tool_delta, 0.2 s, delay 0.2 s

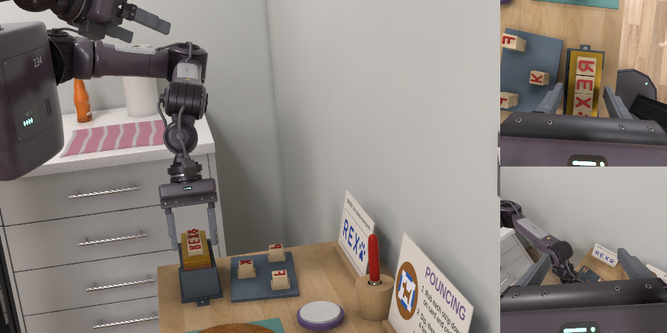R -201 144 1278, 69 49 53, 67 -15 -73, 110. L -165 567 1314, 4 94 -33, -99 -1 -13, 66. Base. Camera 658, -3 31 95, 100 10 0

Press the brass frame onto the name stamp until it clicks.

R500500499500500500500 L509501441500517500500 B500500500
